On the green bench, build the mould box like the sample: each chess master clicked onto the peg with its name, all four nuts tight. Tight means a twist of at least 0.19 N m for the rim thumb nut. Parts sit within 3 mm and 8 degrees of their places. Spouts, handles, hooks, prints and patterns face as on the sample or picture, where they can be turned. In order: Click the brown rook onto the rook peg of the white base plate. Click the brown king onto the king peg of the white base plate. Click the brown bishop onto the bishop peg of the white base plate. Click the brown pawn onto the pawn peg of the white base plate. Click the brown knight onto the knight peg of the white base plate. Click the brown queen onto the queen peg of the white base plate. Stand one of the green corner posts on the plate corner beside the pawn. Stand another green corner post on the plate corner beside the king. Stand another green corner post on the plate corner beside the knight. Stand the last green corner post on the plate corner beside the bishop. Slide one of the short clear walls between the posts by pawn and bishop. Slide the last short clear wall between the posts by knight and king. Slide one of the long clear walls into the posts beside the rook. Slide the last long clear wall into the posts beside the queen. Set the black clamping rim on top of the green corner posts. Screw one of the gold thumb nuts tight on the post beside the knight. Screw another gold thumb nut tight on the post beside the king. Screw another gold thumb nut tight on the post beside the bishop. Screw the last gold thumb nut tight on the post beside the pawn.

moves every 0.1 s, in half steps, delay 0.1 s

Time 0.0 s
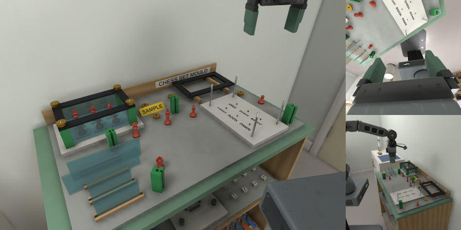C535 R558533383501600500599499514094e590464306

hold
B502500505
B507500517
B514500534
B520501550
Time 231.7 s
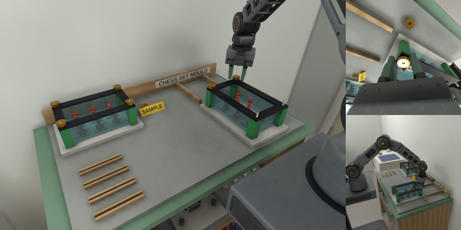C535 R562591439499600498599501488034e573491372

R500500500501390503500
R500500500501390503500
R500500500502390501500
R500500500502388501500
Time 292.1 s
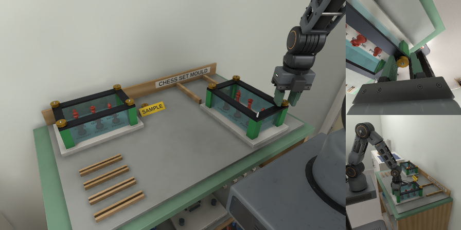C535 R589591394500600500598500517034e585471347

R500498500500390500500
R500500500501390498500
R500500500501390498500
R500500500500390500500
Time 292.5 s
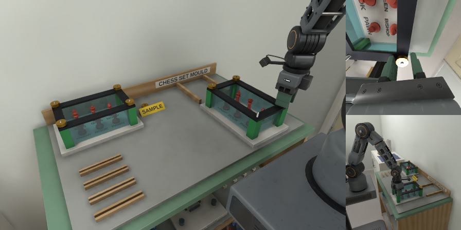C535 R589591394500600500553500585034e585471347

R500500500500390500500
R500500500500390500500
R500500500500390500500
R500500500500390500500
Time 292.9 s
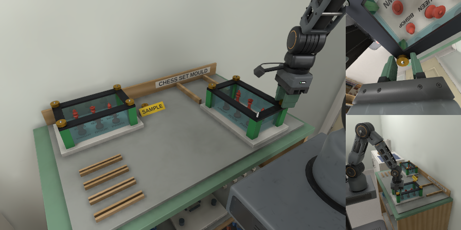C535 R588591394500600500473500596034e585471347

R500500500501388498500
R500500500503388499500
R500500500500398500500
R500500500500436500500
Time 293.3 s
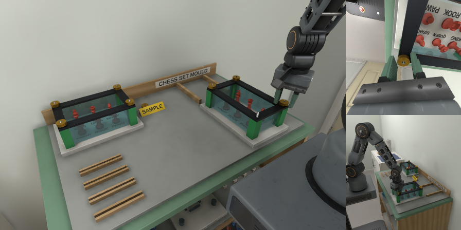C535 R589591394500600500410500545034e585471347

hold
hold
hold
R500500500500500500495
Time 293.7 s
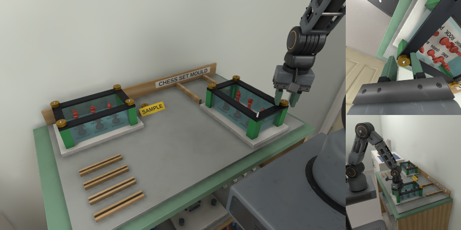C535 R588591394500600500404500527034e585471347

hold
R499500502500500500495
hold
hold
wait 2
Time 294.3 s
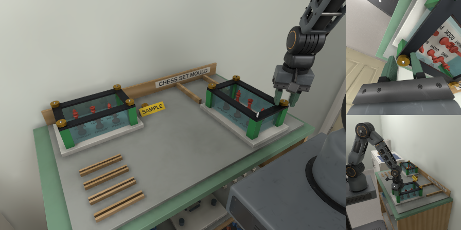C535 R588591394500600500404500527029e585471347

R500498500500500500495
hold
R500500500500500500495
R501500498500500500495
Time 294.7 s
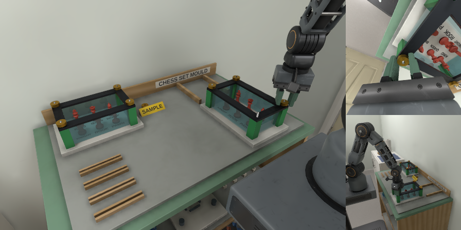C535 R588591395500600500404500527026e585471347

hold
R501500498500500500495
R501500498500500500504
R501500498500524500500
R501502498500564500500
R500502500499596502500
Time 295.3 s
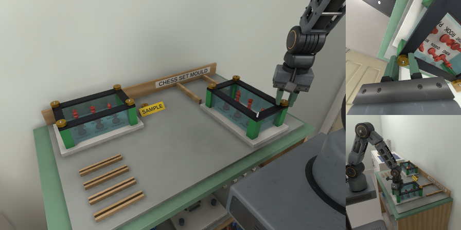C535 R588591394500600500411500547025e585471346

R500502500499606502500
R502500501500608500504
R500500500500606500504
R499500502499604502500
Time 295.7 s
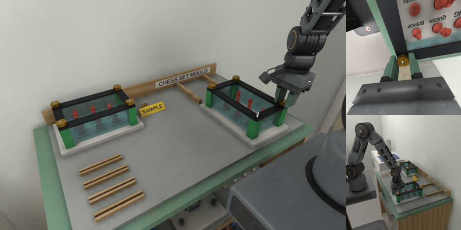C535 R588591394500600500471500596026e585471346

R499500502499604502504
R499500502500608500504
R501500503500606500504
R500500504500604500500
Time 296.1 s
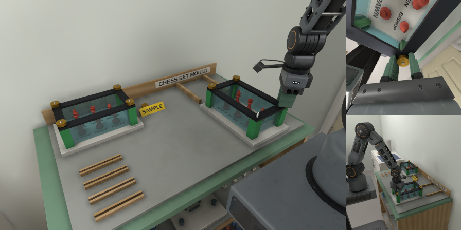C535 R588591394500600499547501588026e585471346

R500500504500604500504
R500500504500606500504
R502500504502606501504
R502500504500604500500
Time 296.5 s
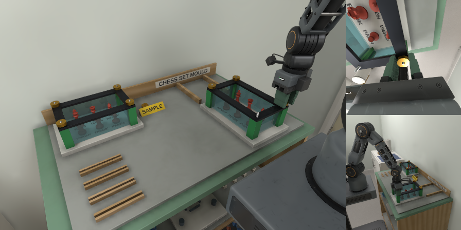C535 R588591394500600500596500529026e585471347

R502500504500602500504
R503500502500582500504
R503500499500542500500
hold
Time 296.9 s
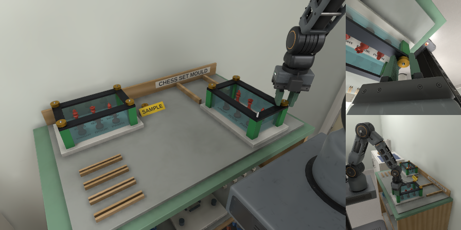C535 R588591394500600500597500475027e585471347

R502500501500502500500
hold
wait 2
R502500501500542500500
R502500501500578500500
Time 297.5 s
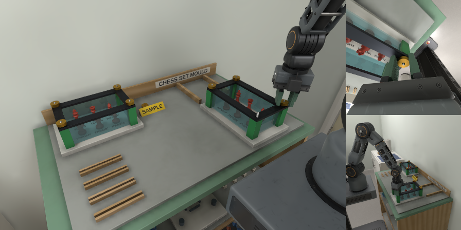C535 R588591394500600500595500470027e585471347

R501500498500558500500
R499500497500522500500
hold
R500500500
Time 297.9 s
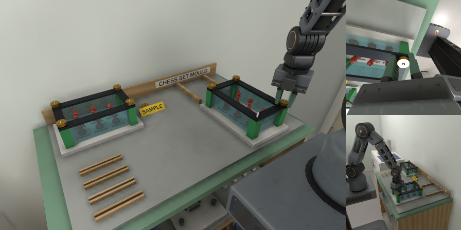C535 R588591394500600500580500440026e585471347

R500500500500502500518
hold
hold
hold
hold
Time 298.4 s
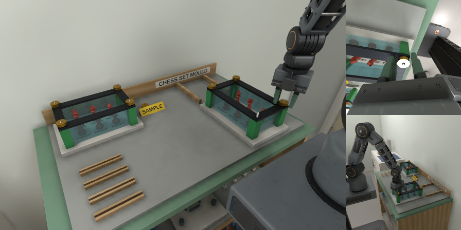C535 R588591394500600500580500440044e585471347

hold
R500496500
R497478501500498500500
R492460502500490500500
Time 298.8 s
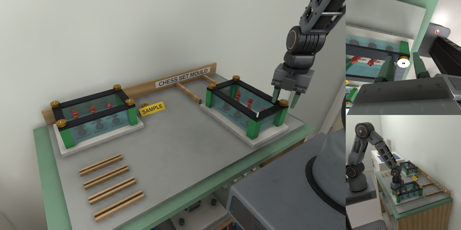C535 R588589394500600500580500440044e585470345

R467464508502462501500
R441480516503436502500
R429492520506424501500
R427496519506422501500
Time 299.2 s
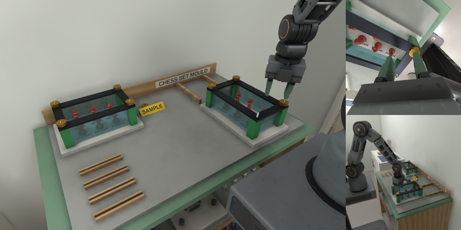C535 R577584398499600503597502477044e581468342

R427498519506422501500
R426500521507422500500
R426500521507422500500
R426500521508422498500
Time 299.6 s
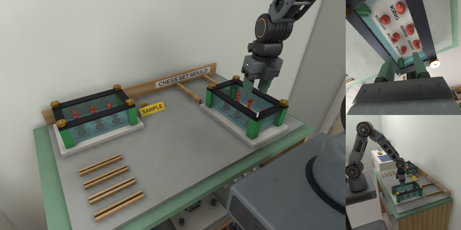C535 R561584402496600506593501536044e576470344

R428500522508422498500
R426500521508422498500
R427498519509422496500
R427498519510422495500
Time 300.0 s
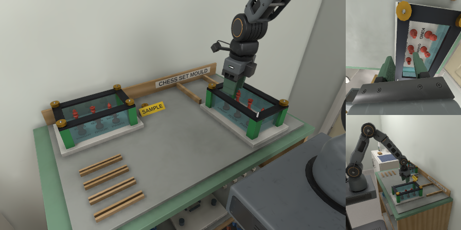C535 R545584407494599509556495582044e569472347

R427500519510422495500
R426500521510422495500
R428500522510424495500
R429500520511424493500
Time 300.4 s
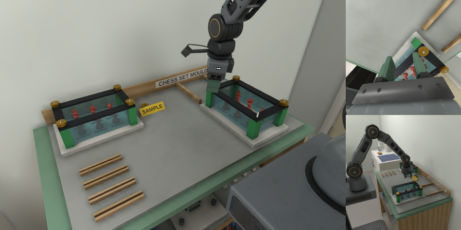C535 R529584411492599513500487599044e562476350

R427502519512422491500
R427504519512422491500
R427504519512424491500
R428504522512424491500
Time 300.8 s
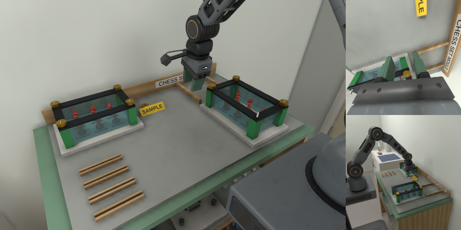C535 R513585416491598516444481581044e555481353

R426506521513424489500
R427508519513424489500
R429510520515424488500
R429514520516424489500
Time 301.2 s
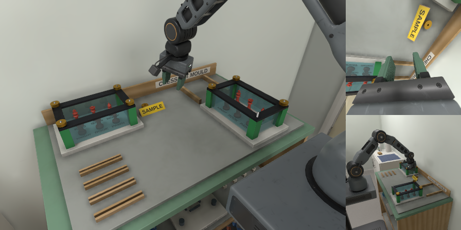C535 R497587420489597520408482534044e546488357

R427518519515424488500
R429522520516424486500
R431532521516424486500
R437542518516430486500
